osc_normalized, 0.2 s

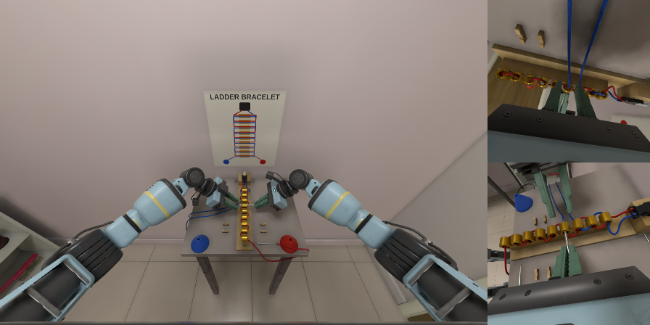R 538 -57 57, 0 71 -70, 100 -1 0, 3. L 537 35 65, 0 -71 -71, 100 0 0, 26. Base. Head 0 40. Camera 137 0 621, 77 0 -64, 0 -100 0

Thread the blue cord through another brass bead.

[-0.009, -0.209, 0.012, -0.023, 0.000, -0.013, 0.99, -0.020, 0.069, 0.089, 0.000, -0.029, -0.032, 0.52, 0.000, 0.000, 0.000, 0.000, 0.000]
